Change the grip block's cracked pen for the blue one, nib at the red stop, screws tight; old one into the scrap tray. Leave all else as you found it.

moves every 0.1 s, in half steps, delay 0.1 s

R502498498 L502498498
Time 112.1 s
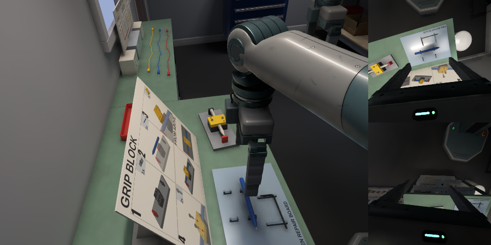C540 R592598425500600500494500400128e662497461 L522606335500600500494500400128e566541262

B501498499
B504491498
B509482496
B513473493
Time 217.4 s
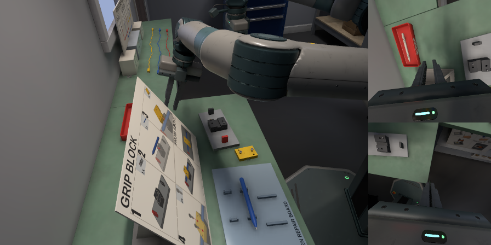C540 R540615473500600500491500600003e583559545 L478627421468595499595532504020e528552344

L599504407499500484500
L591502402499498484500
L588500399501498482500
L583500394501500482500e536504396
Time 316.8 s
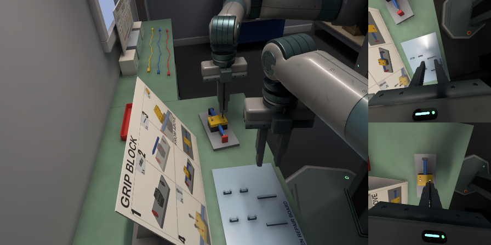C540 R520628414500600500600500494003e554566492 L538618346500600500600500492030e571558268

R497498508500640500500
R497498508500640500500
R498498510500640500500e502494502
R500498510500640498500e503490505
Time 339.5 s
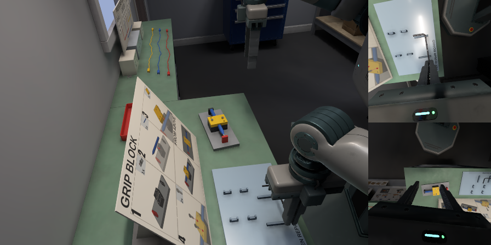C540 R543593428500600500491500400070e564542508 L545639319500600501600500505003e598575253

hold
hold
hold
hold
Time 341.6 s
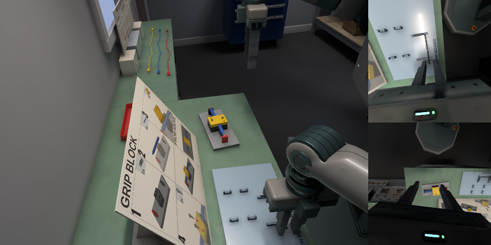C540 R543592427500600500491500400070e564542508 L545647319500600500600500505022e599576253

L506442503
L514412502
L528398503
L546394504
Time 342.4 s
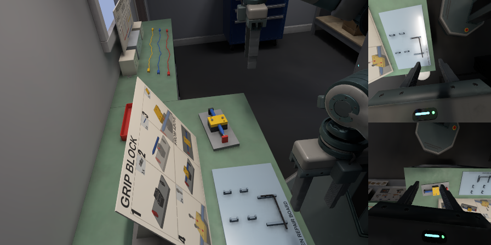C540 R543592427500600500491500400070e564542508 L555621319499600500600501505062e602574252

L516480503
hold
hold
hold
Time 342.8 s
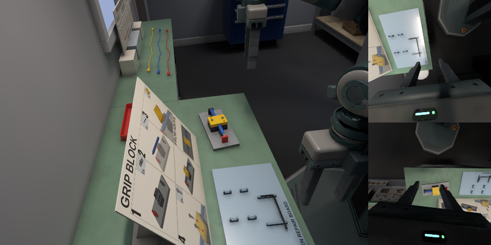C540 R543593427500600500491500400070e564542508 L557618320500600500600500505065e603574252

hold
hold
hold
hold
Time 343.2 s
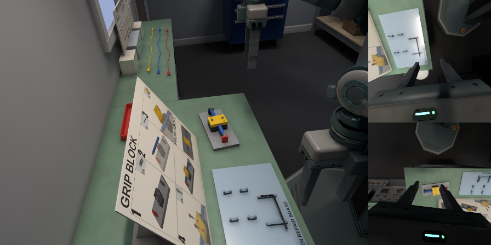C540 R543592427500600500491500400070e564542508 L558618320500600500600500505070e603574252

hold
hold
hold
hold
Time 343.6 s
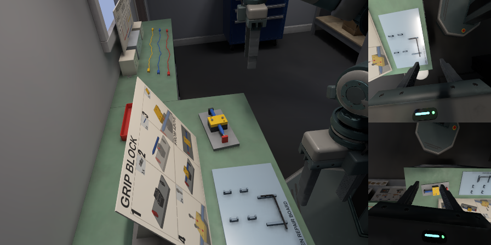C540 R543592427500600500491500400070e564542508 L558618320500600500600500505070e603574252

done
